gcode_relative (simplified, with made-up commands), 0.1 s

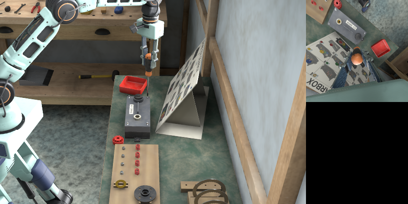R 480 412 244, 0 0 -100, -90 43 0, 32. Base. Camera 799 -1054 1051, -16 81 -56, 98 22 3

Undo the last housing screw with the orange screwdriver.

G91 G1 X0.0 Y0.1 Z-2.3 A0.0 B0.0 C0.0 S0.0
